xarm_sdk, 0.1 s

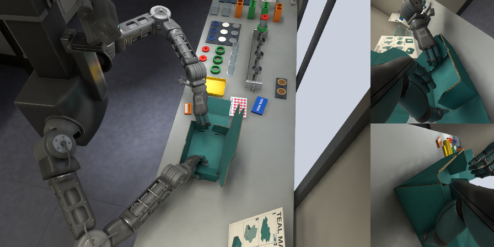R 499 -94 36, 59 5 -81, -4 100 3, 45, tips 15 19 124, 22 81 125, 4 78 125, -13 72 121. L 490 120 131, 33 0 -94, -2 100 0, 40, tips 15 -19 124, 21 -74 126, 4 -74 125, -12 -75 121. Base. Camera 530 -656 1178, -10 58 -81, 99 13 -2
right.set_servo_cartesian([499.3, -94.1, 36.1, 178.2, 35.9, -178.6])
right.set_gripper_position(400)
right.move_thumb(14.7, 19.2, 124.0)
right.move_index(21.9, 81.0, 125.4)
right.move_middle(3.5, 77.6, 124.9)
right.move_ring(-12.6, 71.7, 121.1)
left.set_servo_cartesian([489.7, 119.6, 131.2, -179.8, 19.5, -178.9])
left.set_gripper_position(354)
left.move_thumb(14.7, -19.5, 124.3)
left.move_index(21.0, -74.5, 125.6)
left.move_middle(3.9, -74.5, 125.4)
left.move_ring(-12.2, -75.0, 121.4)
base.move(0.0, 0.0, 0.0)

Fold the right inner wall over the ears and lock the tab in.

right.set_servo_cartesian([500.1, -94.2, 35.1, 180.4, 35.9, -178.8])
right.set_gripper_position(271)
right.move_thumb(19.2, 54.2, 113.0)
right.move_index(20.4, 55.6, 120.3)
right.move_middle(4.1, 64.8, 121.9)
right.move_ring(-12.6, 70.2, 120.6)
left.set_servo_cartesian([489.9, 119.9, 131.3, -179.8, 19.5, -178.9])
left.set_gripper_position(353)
left.move_thumb(14.6, -19.4, 124.8)
left.move_index(21.0, -74.4, 125.6)
left.move_middle(4.0, -74.9, 125.7)
left.move_ring(-12.3, -74.6, 121.4)
